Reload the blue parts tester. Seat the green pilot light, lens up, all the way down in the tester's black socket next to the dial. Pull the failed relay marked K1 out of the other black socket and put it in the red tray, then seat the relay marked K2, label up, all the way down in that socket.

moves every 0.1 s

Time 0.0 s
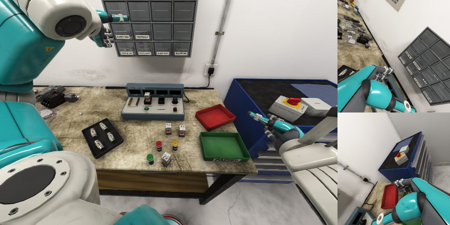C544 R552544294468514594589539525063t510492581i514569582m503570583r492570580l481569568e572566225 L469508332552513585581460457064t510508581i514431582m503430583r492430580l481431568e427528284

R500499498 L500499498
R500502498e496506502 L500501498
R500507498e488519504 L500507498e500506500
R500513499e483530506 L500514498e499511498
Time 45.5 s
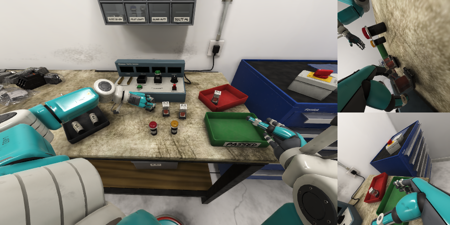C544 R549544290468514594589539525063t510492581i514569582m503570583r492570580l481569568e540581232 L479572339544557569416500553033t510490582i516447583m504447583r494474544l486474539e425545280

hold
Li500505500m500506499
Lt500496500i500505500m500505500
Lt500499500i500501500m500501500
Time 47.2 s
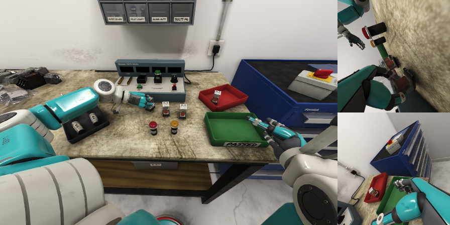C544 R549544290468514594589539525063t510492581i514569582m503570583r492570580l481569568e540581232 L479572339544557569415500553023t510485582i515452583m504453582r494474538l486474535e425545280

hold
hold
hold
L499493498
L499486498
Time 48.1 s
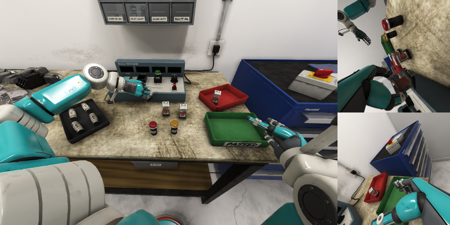C544 R549544290468514594589539525063t510492581i514569582m503570583r492570580l481569568e540581232 L478557340539558571412500548023t510485582i515452583m504453582r494474538l486474535e424542279

L487456518501483500500
L486465528500481500500
L487480540500482500500
L489493547500483500500
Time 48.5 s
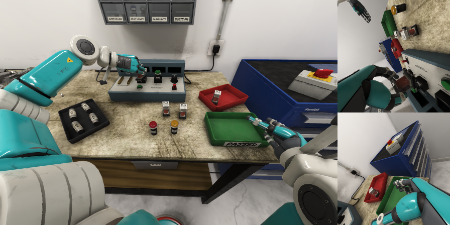C544 R549544290468514594589539525063t510492581i514569582m503570583r492570580l481569568e540581232 L472543352520558579403500525023t510485582i515452583m504453582r494474538l486474535e427536285

L490502550501485500500t500486496r500499499l500499499
L491506547501487500500
L493511536501490500500
L496514523501493500500
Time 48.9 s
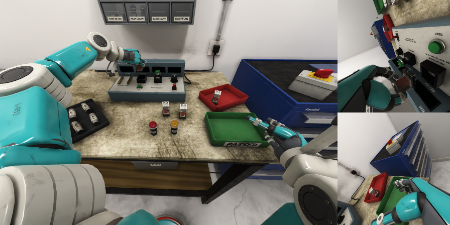C544 R549544290468514594589539525063t510492581i514569582m503570583r492570580l481569568e540581232 L467546372505558582400500506023t510485582i515452582m504453582r494473538l486473534e438529294

L498514510
L499511501
L500508497
L500505497
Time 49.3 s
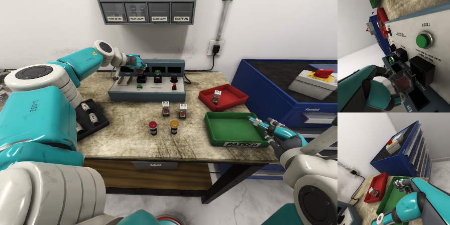C544 R549544290468514594589539525063t510492581i514569582m503570583r492570580l481569568e540581232 L467551375503557582400500503023t510485582i515453582m504453582r494473538l486473534e440530296

L501502497
L501501497
hold
hold
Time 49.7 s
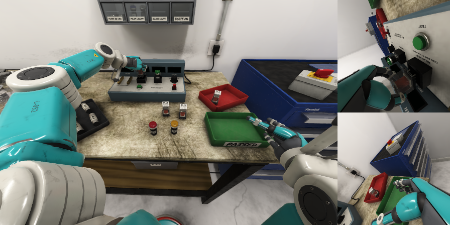C544 R549544290468514594589539525063t510492581i514569582m503570583r492570580l481569568e540581232 L467552375503557582400500503023t510485582i515453582m504453582r494473538l486473534e440530296

hold
hold
hold
L501498497
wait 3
L501500496500500501500
L501501496500500502500
L501502497
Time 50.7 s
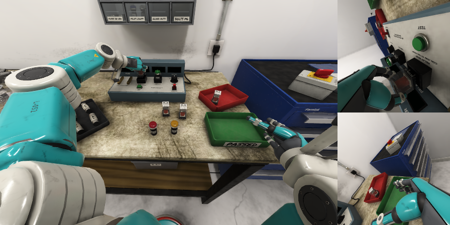C544 R549544290468514594589539525063t510492581i514569582m503570583r492570580l481569568e540581232 L467553375502557582400499503023t510485582i515453582m504453582r494473538l486473534e440530296

L502502497499500501500
hold
L501499497500500501500
L500500497
